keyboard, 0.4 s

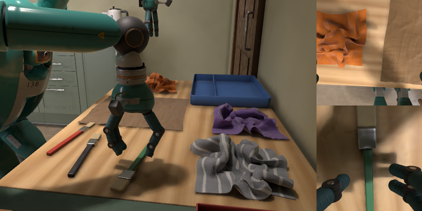R -53 273 518, 0 100 1, -96 0 29, 49, tips 0 -34 146, 12 33 147, -12 33 147. L -30 76 1080, 0 100 0, -16 0 -99, 126, tips 0 75 145, 12 -74 147, -12 -74 147. Base. Camera 318, 0 32 95, 100 1 0

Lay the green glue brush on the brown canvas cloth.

R> f12
